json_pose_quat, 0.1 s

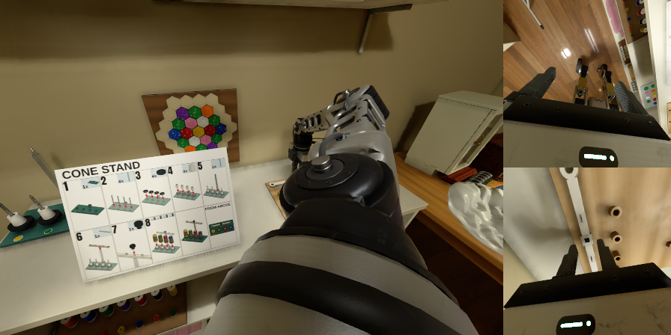R 161 -738 56, 0 0 -100, -67 75 0, 37. L 340 146 310, 0 0 -100, 0 -100 0, 110. Base. Head -66 35. Camera 76 -80 535, 33 -74 -58, -91 -41 0
{"right": {"position": [0.161, -0.738, 0.056], "rotation": [0.000, 0.357, -0.934, 0.001], "gripper": 0.037}, "left": {"position": [0.340, 0.146, 0.310], "rotation": [0.000, -1.000, 0.000, 0.000], "gripper": 0.110}, "base": [0.000, 0.000, 0.000], "head": [-1.148, 0.619]}

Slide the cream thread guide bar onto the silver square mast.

{"right": {"position": [0.161, -0.738, 0.047]}, "head": [-1.146, 0.619]}
